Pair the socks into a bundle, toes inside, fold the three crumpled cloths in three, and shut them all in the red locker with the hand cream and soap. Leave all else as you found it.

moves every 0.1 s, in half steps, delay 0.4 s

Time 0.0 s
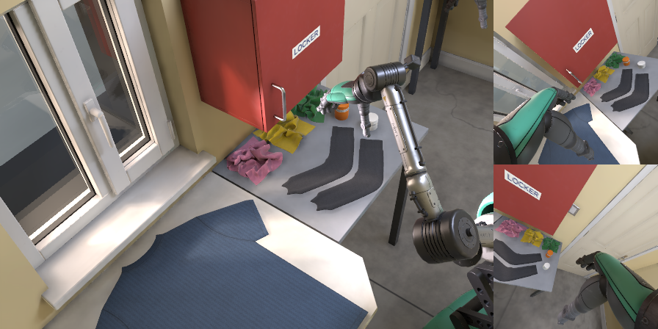C547 R627705563500600500443500582096t515488623i521606624m504606625r487607622l472604602e709709539 L537712476500600500557500418096t515512623i521394624m504394625r487393622l472396602e573714391

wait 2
R498502500498498502500
R496508497493496503500
R493514496489492504500
R485518493484488507500e505508507
R472524486477486512500e506512509
R458528473474486519500e503518515
R447528461468486526500e504526519
R441528451463486531500e504530521
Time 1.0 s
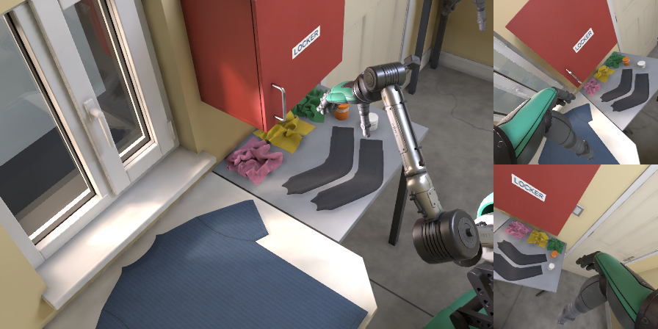C547 R626707562498600494440504580096t515488623i521606624m504606625r487607622l472604602e709710541 L537712476500600500557500418096t515512623i521394624m504394625r487393622l472396602e573714391

R438524443456488534500e506534522
R440520435448490534500e503538523
R445510430440492535500e507544524
R451498429429496537500e509544524
R459486432420498535500e514550523
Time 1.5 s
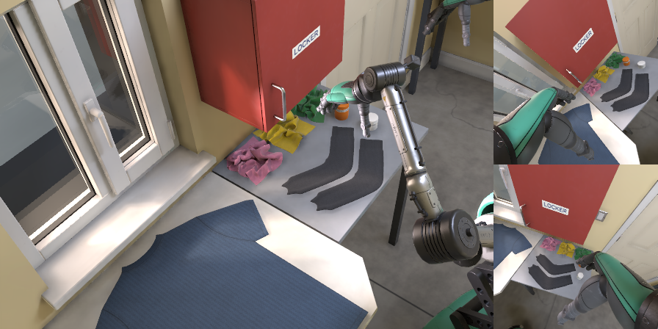C547 R612714551479591465428510569096t515488623i521606624m504606625r487607622l472604602e710715544 L537712476500600500557500418096t515512623i521394624m504394625r487393622l472396602e572714391

R467474442412502533500e516550522
R474466458403504527500e516552520
R484460478395508524500e518554520
R490456500384512517500e517560518
R496454520370512508500e520558514
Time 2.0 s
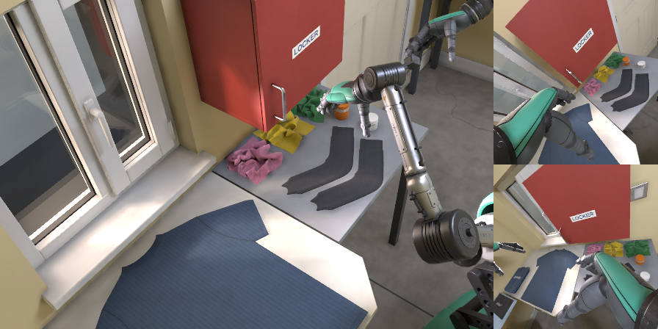C547 R597713531459544420420524555096t515488623i521606624m504606625r487607622l472604602e712726550 L537712476500600500557500418096t515512623i521394624m504394625r487393622l472396602e572714391

R500462539357508500500e514558511
R502482560349506492500
R501516578346506483500
R499558586345506479500
R502598580346508473500
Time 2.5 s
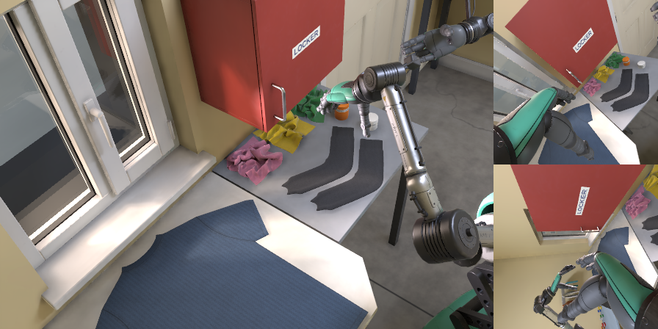C547 R593698530450447431417552520096t515488623i521606624m504606625r487607622l472604602e716740555 L537712476500600500557500418096t515512623i521394624m504394625r487393622l472396602e573714392

R505638564349508467500e521554498
R517664548352512464500
R532674543358520467500
R548656546371530474500e532542494
R558636546385536483500e534530493
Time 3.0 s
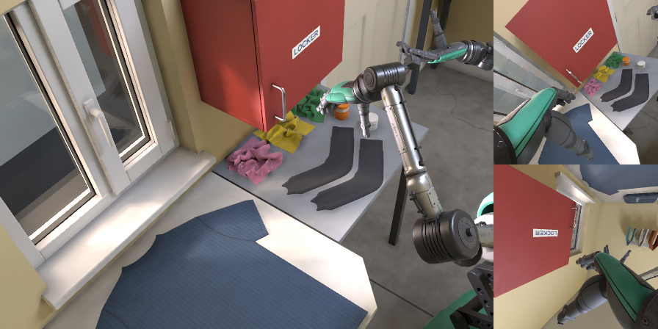C547 R593711555436434540425541448096t515488623i521606624m504606625r487607622l472604602e721754556 L537712476500600500557500418096t515512623i521394624m504394625r487393622l472396602e572714391

R561620539396540487500e535528491
R564610525404542491500e531524490
R567602514410544490500
R566594505418546492500
R564582499426546491500
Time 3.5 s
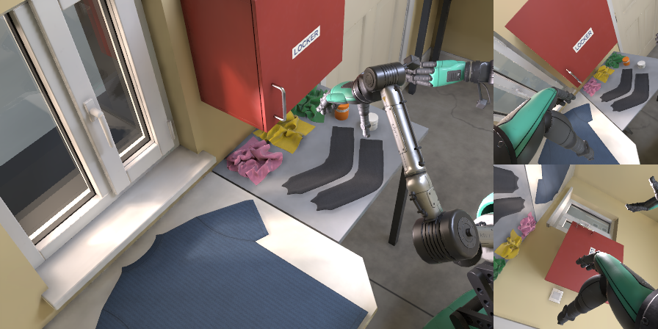C547 R605756568448531580415486450096t515488623i521606624m504606625r487607622l472604602e729767554 L537712476500600500557500418096t515512623i521394624m504394625r487393622l472396602e572714392

R560572494435544491500
R557562489443542490500
R552554486451540490500
R547544487459538492500
R541538488465534493500
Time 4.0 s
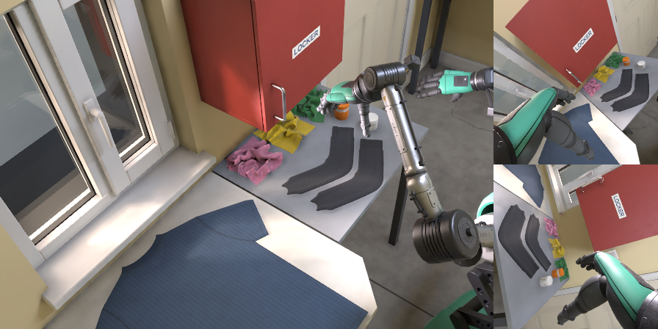C547 R624784569479586547404473507096t515488623i521606624m504606625r487607622l472604602e737773551 L537712476500600500557500418096t515512623i521394624m504394625r487393622l472396602e573714392

R535530489471528492500
R529524489477522493500e503508495
R522516492483516494500e505510495
R516512493489512496500
R509504498495508497500
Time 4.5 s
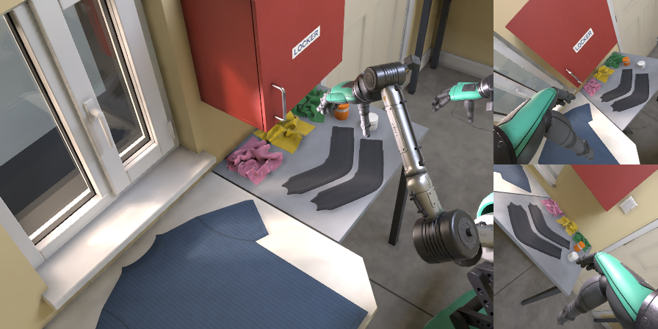C547 R638798564496599512413491548096t515488623i521606624m504606625r487607622l472604602e743775548 L537712476500600500557500418096t515512623i521394624m504394625r487393622l472396602e573714392

hold
R500500500
hold
hold
hold
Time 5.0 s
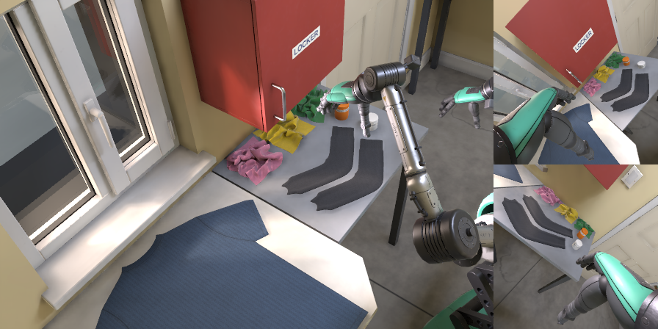C547 R642801562500600500419500559096t515488623i521606624m504606625r487607622l472604602e745776547 L537712476500600500557500418096t515512623i521394624m504394625r487393622l472396602e573714392

L496504497500498498500
L489516492499492496500
L478534485500484492500
L469554480500478488500e491526482
L462574474499472484500e492532478
L461594472498466481500e488542477
L462612474496462479500e484552478
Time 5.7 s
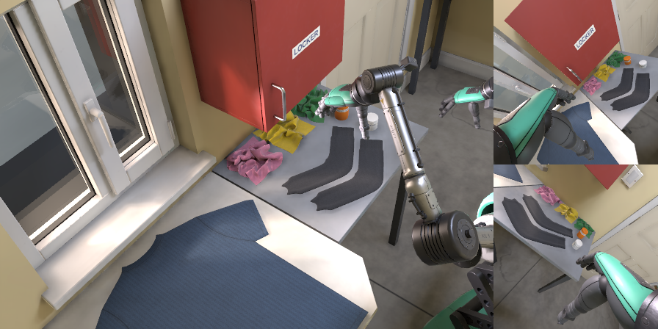C547 R642802562500600500419500558096t515488623i521606624m504606625r487607622l472604602e744776547 L536714475502600500560499420096t515512623i521394624m504394625r487393622l472396602e572714391

L467626479496464479500e482560480
L476638487496470481500e481568482
L488642500495484487500e480576490
L501640516495500493500e480582496
L517634536496514499500e478590508
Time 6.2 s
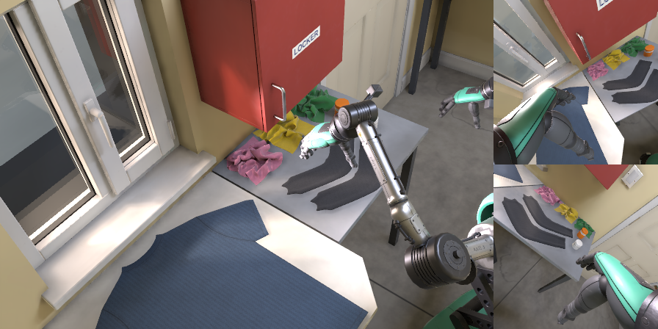C547 R642802562500600500419500558096t515488623i521606624m504606625r487607622l472604602e744776547 L527739468519598502580485442096t515512623i521394624m504394625r487393622l472396602e569725385

L535624558497526504500e475592522
L557612579501534506500e476584536
L575596595502540509500e479578545
L589576604505544513500e481568555
L599554604507544516500e484554560
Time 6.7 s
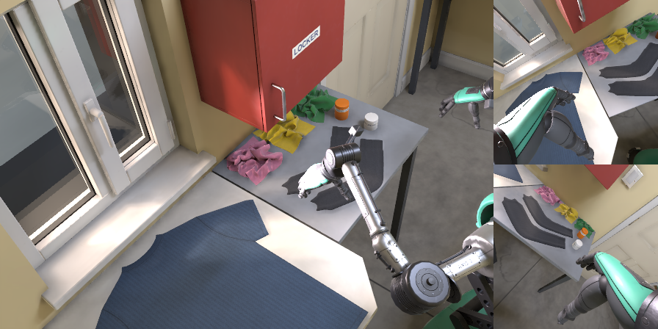C547 R642801562500600500419500558096t515488623i521606624m504606625r487607622l472604602e745776547 L527776473527596499580476445096t515512623i521394624m504394625r487393622l472396602e563747383

L607542595509542514500e486544560
L605528585509542514500e488534559
L599518573509538514500e491526555
L588508561509532514500e494518550
L573504543510526510500e498512540
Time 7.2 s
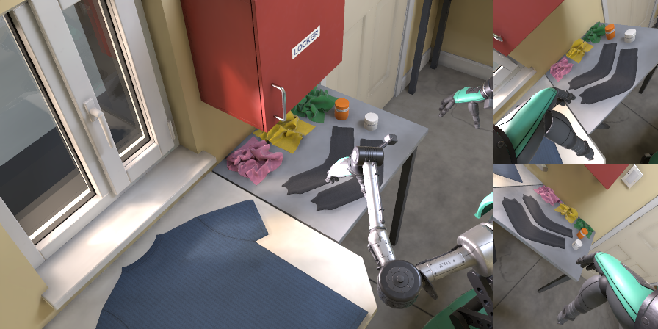C547 R642802562500600500419500558096t515488623i521606624m504606625r487607622l472604602e744776547 L550798498515599493556486418096t515512623i521394624m504394625r487393622l472396602e558767397

L555500530507520507500e498508528
L535500517505514505500e498504518
L515500507
hold
hold
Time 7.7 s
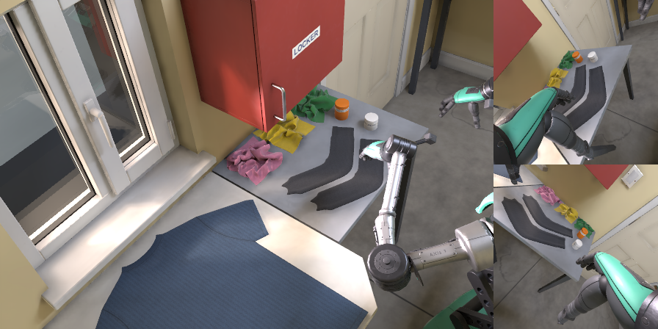C547 R642802562500600500419500558096t515488623i521606624m504606625r487607622l472604602e744776547 L573802515502600499529498404096t515512623i521394624m504394625r487393622l472396602e556774412

hold
hold
B504500503
B510499508
B517498513
B522498517
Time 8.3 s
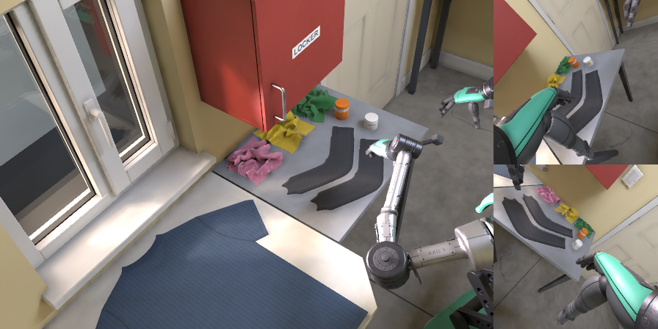C547 R642802562500600500419500558096t515488623i521606624m504606625r487607622l472604602e744776547 L576802517500600500525500403096t515512623i521394624m504394625r487393622l472396602e556774414

B527498520
B532498524
B536497527
B538497529
B539497530
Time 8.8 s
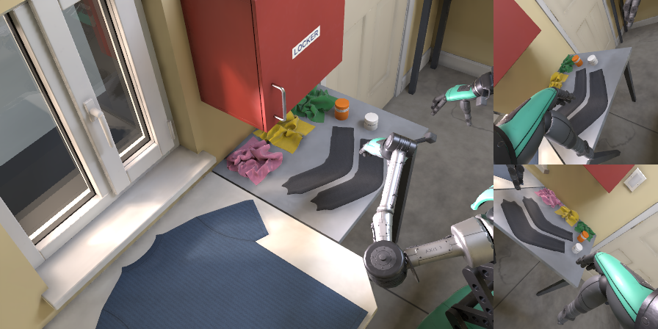C547 R635801566500600500417500556096t515488623i521606624m504606625r487607622l472604602e737776556 L570802518500600500528500404096t515512623i521394624m504394625r487393622l472396602e554774415

B540497530
B540497529
B538497528
B535498527
B531498524
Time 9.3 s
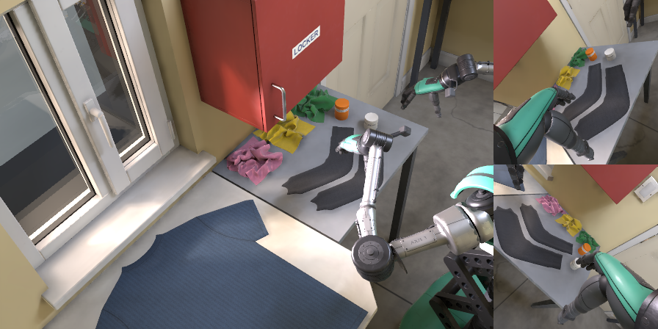C547 R612802578500600500412500547096t515488623i521606624m504606625r487607622l472604602e715776577 L553802524500600500538500407096t515512623i521394624m504394625r487393622l472396602e547774419

B527498520
B521498516
B516498512
B510499507
hold
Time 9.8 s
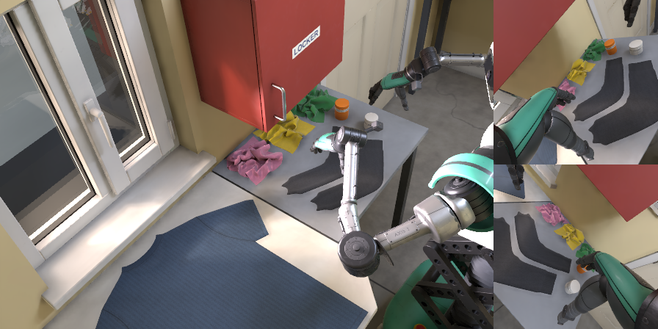C547 R588802587500600500407500538096t515488623i521606624m504606625r487607622l472604602e691776597 L534802527500600500547500412096t515512623i521394624m504394625r487393622l472396602e540774422

hold
hold
hold
L500500502
hold
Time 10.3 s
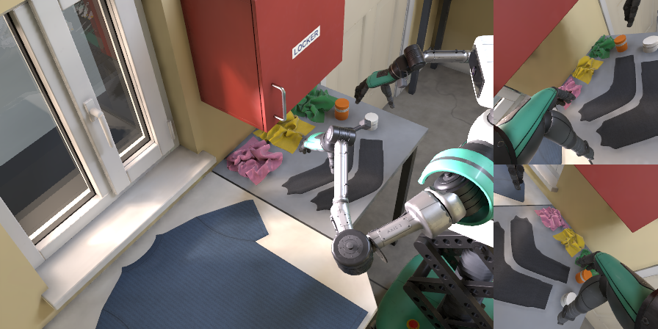C547 R579802590500600500406500534096t515488623i521606624m504606625r487607622l472604602e681776604 L528802528500600500550500414096t515512623i521394624m504394625r487393622l472396602e537774424

hold
hold
R500508498500498500500t500503501i500497501m500497500r500497500l500498501 L502508498t500497501i500503501m500503500r500503500l500502501
R499520496t500508502i500496501r500494500l500496502 L502520498500502500500t500492502i500504501r500506500l500504502
R499532494500496500500t500502501i500498501m500498500r500498500l500499501 L504532499t500498501i500502501m500502500r500502500l500501501
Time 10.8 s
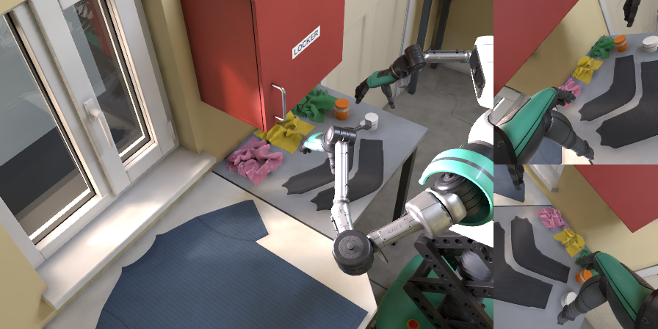C547 R579802590500600500406500534096t515488623i521606624m504606625r487607622l472604602e681776604 L528802528500600500550500414096t515512623i521394624m504394625r487393622l472396602e537774424

R498538491500494500500t500505500i500495500m500495500r500495500l500497502 L504538499500502500500t500495500i500505500m500505500r500505500l500503502
R500544492500494500500t500504500i500494500m500495500r500495500l500496502 L506544499500504500500t500496500i500506500m500505500r500505500l500504502
R498550491500494500500t500505500m500493500r500495500l501493503 L507550497500504500500t500495500m500505500r500505500l501507503
R498554491500492500500t500505500i500495500m500495500r500495500l500498501 L507554497500504500500t500495500i500505500m500505500r500505500l500502501
R498556489500492500500t500504500i500495500m500495500r500495500l500498501 L507556497500504500500t500496500i500505500m500505500r500505500l500502501
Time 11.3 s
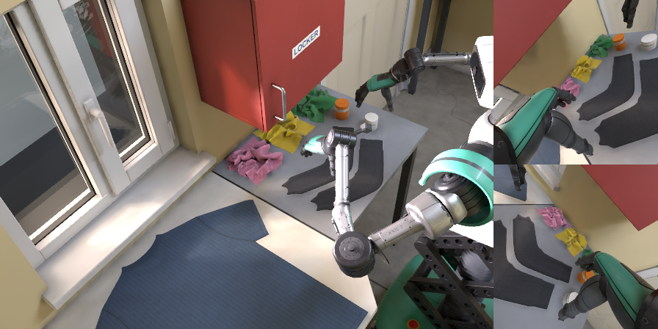C547 R579806589500600500405500532095t515493625i521602625m504604625r488602622l472601604e682778603 L528806528500600500550500413094t515507625i521398625m504396625r488398622l472399604e537775423

R498558489500492502500t500505500i500495500m500495500r500495500l500495502 L507556497500504500500t500495500i500505500m500505500r500505500l500505502
R498556489500492502500t500505500i500495500m500495500r500495500l500493503 L509556498500504500500t500495500i500505500m500505500r500505500l500507503
R500554490500492500500t500505500i500495500m500495500r500495500l500493502 L508552500t500495500i500505500m500505500r500505500l500507502
R498550491500494500500t500505500i500495500m500495500r500495500l500493501 L506548499502504500500t500495500i500505500m500507500r500505500l500507501
R500546492500494500500t500505500i500495500m500495500r500495500 L506544499t500496500i500505500r500505500
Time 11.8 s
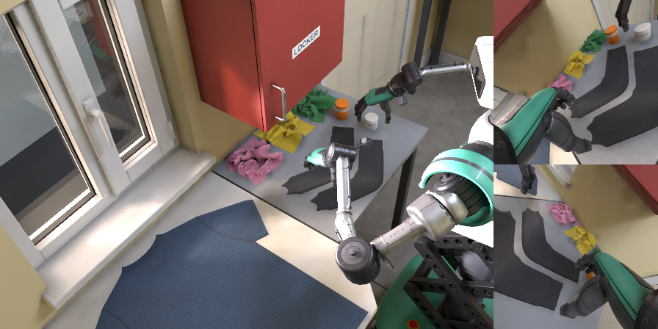C547 R578819586501600500403501526080t515500624i521594625m504596625r488595622l472597606e684782601 L530819527500600500546500411080t515500624i521406625m504404625r488405622l472403606e540779420

R499538494t500504500i500495500m500495500r500495500l500495500 L505540497500502500500t500496500i500505500m500507500r500505500l500505500
R499528494500496500500t500504500i500495500m500495500r500495500l500496500 L504530499500502500500t500496500i500505500r500505500l500504500
R499520496t500504500i500495500m500495500r500495500 L502520498500502500500t500496500i500505500m500505500r500505500
R500512498t500504500m500495500r500496500 L502510500t500496500m500504500r500505500
Rm500499500r500497500 Lt500499500i500501500m500501500r500503500
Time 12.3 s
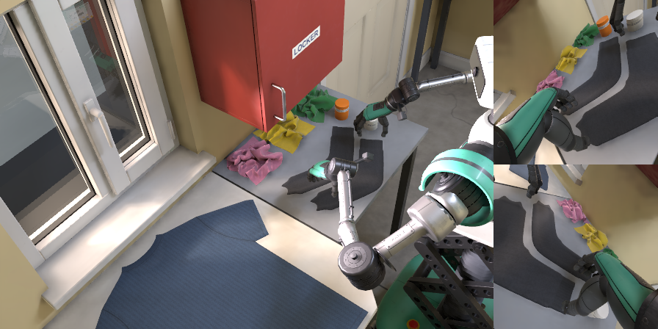C547 R578834584500600500402500519065t515507624i521586625m504588625r488587622l472586609e685786599 L532833527500600500543500410065t515493624i521414625m504413625r488412622l472414609e542783419

Rt500513499i500493500m500497500 L500500500t500489499i500506499m500503499
Rt500501500i500499500m500498500 Lt500498500i500501500m500501500
Rt500506500i500497500m500497500 Lt500494500i500503500m500503500
R500504500t500496500i500503500m500499500 L498504500t500503500i500497500m500500501
R500508502t500497500 L498508498i500498500
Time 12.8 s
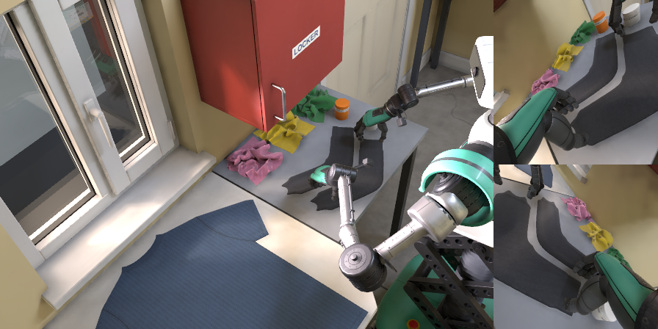C547 R578839583500600500402500518053t515512624i521580625m504581625r488581622l472582609e685788598 L533838527500600500542500409053t515488624i521420625m504419625r488420622l472418609e543784419

R502514502m500501500 L498512498m500499500
R502516502 L496516499
R504518503i500501500 L496520499
R503520505 L496520497
R503520505 L496518497
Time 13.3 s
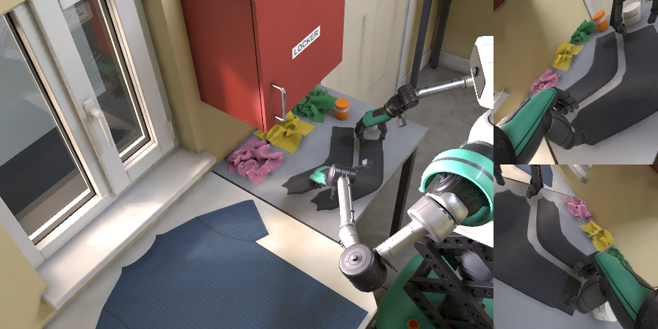C547 R578839583500600500402500518047t515516624i521578625m504579625r488580622l472582609e685788598 L532839526500600500542500409048t515485624i521421625m504421626r488420622l472418609e543784419

R502518502 L496518497
R502514502 L498514500
R502510502 L498510500
Re499494504
hold
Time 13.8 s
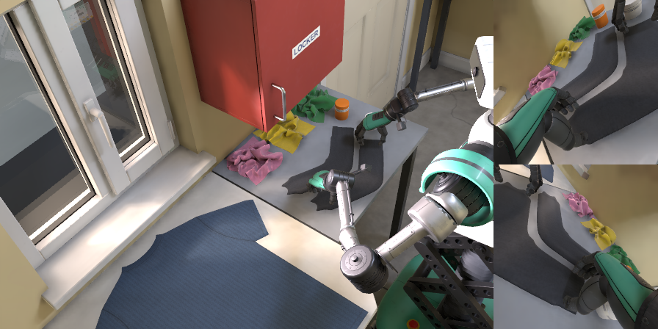C547 R578845584500600500402500518050t515514624i521579625m504579625r488580622l472582609e685790597 L531844526500600500542500409050t515486624i521421625m504421625r488420622l472418609e543786419

hold
L500500500
hold
R500502500 L500502500
R500504500 L500504500
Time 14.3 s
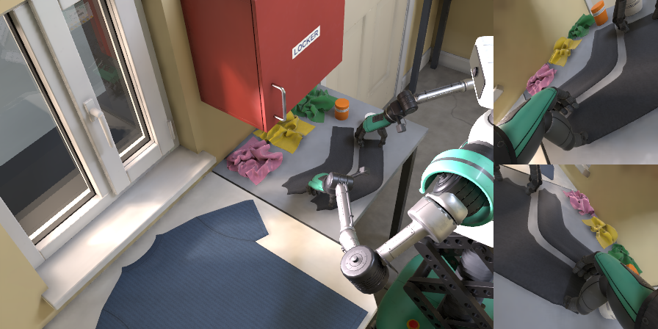C547 R578847584500600500402500518050t515514624i521579625m504579625r488580622l472582609e686789597 L531847526500600500542500409050t515486624i521421625m504421625r488420622l472418609e544787419

R500506500 L502506500
R500506500 L502504500
L500502498
hold
hold
hold
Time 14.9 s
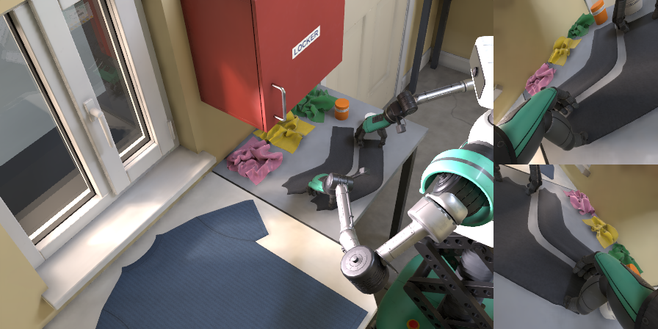C547 R578848584500600500402500518050t515514624i521579625m504579625r488580622l472582609e685790597 L531848526500600500542500409050t515486624i521421625m504421625r488420622l472418609e544787419

R500502500 L500500500
R500504498 L500502500
L500504500
R502506500 L500504502
R500506500500498500500m499501500
L500502500
hold
Ri501500500
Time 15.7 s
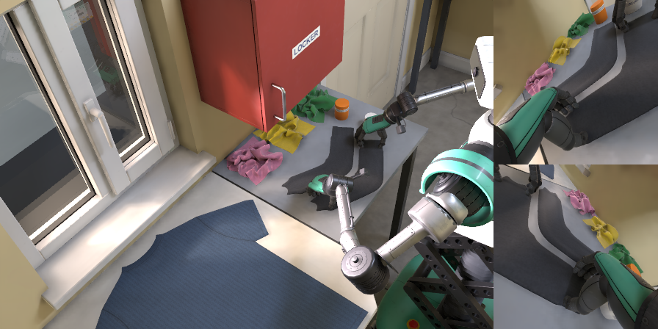C547 R578848584500600500402500518050t515514624i521579625m504579625r488580622l472582609e685790597 L531849526500600500542500409050t515486624i521421625m504421625r488420622l472418609e544787419

Rt500503500i501498500m500498500r500498500l500498500 Lt500498500i500502500m500502500r500503500l500502500
Rt500510499i500495500m501498500r500494500l500494500 Lt500491500i500504500r500506500l500506500
Rt501521497i500490499m501495500 Lt501481497i500509499m500505499
R502506500t502527494i499486498m501493499r500495500l500496500 Lt502475495i500513498m500507499r500504500l500504500
Ri500487498m500492499r500495500l500496500 Lt502480495i500512498m500507499r500505500l500504500
Rt500508498i500492499m500493499r500494500l500494500 Lt500492499i500507500m500505500r500506500l500505500
Rt499498501i500497500m500496500r500494500l500494500 Lt499501501i500502500m500504500r500506500l500506500
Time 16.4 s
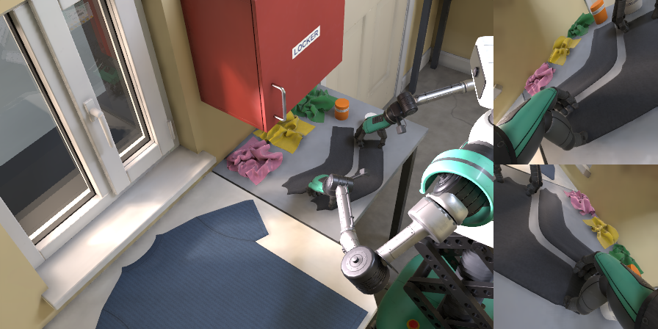C547 R578848584500600500401500517047t515516624i521578625m504578625r488578622l472579609e685790597 L531849526500600500542500409047t515484624i521422625m504422625r488423622l472421609e544787419

Rt499493503i500502501m500499501r500497500l500497500 Lt499507503i500499501m500501501r500502500l500503500
Rt499486504i500506501m500503501r500502500l500502500 Lt499512503i500495501m500498501r500498500l500498500
Rt499484504i500508502m500504502r500505500l500505500 Lt499515503i500493501m500496501r500495500l501495500
Rt499486503i500509502m500504501 Lt499512502i500493501
Rt499488501i500508501m500504501 Lt500508501i500494501
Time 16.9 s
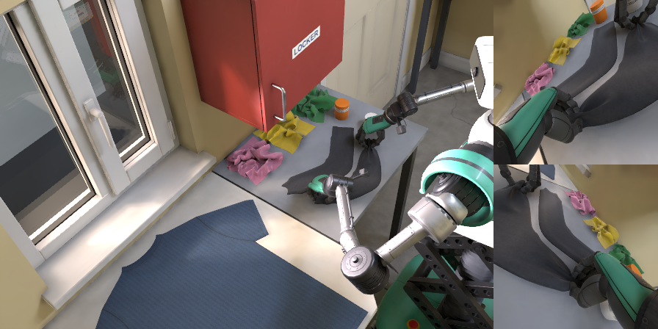C547 R578849584499600500401499517011t516540620i521564623m504569624r488569622l472571609e686790597 L531849526500600500542500409013t516461621i521435624m504430624r488431622l472429609e544787419

Rt500491501i501506501 Lt500506501i500496501m500498501l500499500
Rt500493501i501505501
Rt500500501i500500501m500499501r500498500l500498500 Lt500500501i500501500m500501500r500502500l500502500
Rt501511498i500496499m500498499r500495500l500495500 Lt501492499i500504500r500506500l500506500
Rt502523494i499489497m500494498 Lt501483497i500508499m500504499
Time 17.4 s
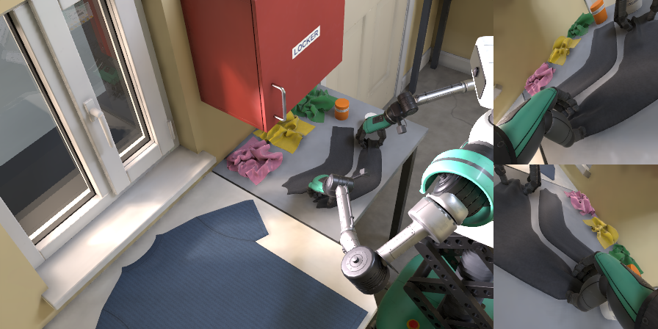C547 R578848584499600500401499517033t515523624i521571625m504572625r488573622l472575609e686790597 L531849526500600500542500409034t515477624i521428625m504428625r488427622l473425609e544787419

Rt503530491i500485496m500492497r500496500l501496500 Lt502478494i500511498m500506499r500505500l500505500
R500504500t502519495i500490498m500494499l501497500 Lt501487496i500507498r500503500l500503500
Rt500504500i500496500r500497500l500496500 Lt500497500r500504500l500504500
Rt499497502m500498501r500496500l500496500 Lt499504502i500500501r500502500l500502500
Rt499494503i500500501r500495500l500496500 Lt499508503i500498501m500499501r500499500l500499500
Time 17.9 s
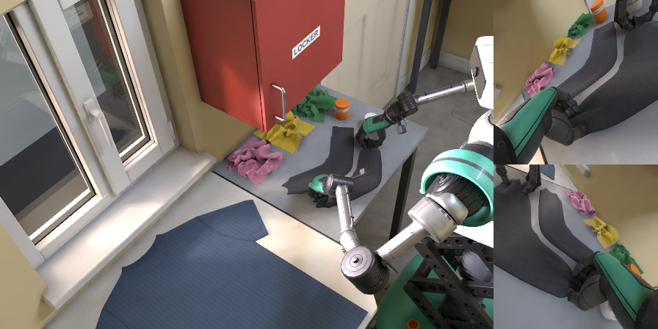C547 R578849584500600500401500517019t516534622i521566624m504569624r488568622l472570609e686790597 L531849526500600500542500409023t516469623i521432625m504430625r488432622l473430609e544787419

Rr500496500l500496500 Lt499507502i500496501r499500500l500501500
Rt499494503m500499501r500497500 Lt500499500i501500500m500501500r500503500l500503500
Rt500502500i500498500m500498500r500498500l500498500 Lt501489497i500505499m500503499
Rt501506498i500496499m500497500r500498500l500498500 Lt502479492i500511497m500506498
Rt502516494i500491498m500494499r500498500 Lt504471485i499516494m500509497
